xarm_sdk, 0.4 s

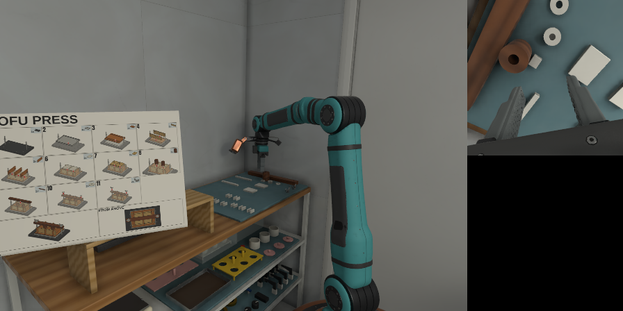R 685 -213 88, 0 0 -100, -83 56 0, 51. Base. Camera -340 890 489, 73 -65 -22, -66 -75 1
arm.set_servo_cartesian([684.9, -213.2, 87.8, 180.0, 0.3, -124.2])
arm.set_gripper_position(390)
base.move(0.0, 0.0, 0.0)

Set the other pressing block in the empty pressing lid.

arm.set_servo_cartesian([688.8, -262.2, 82.0, 180.1, 0.1, -126.1])
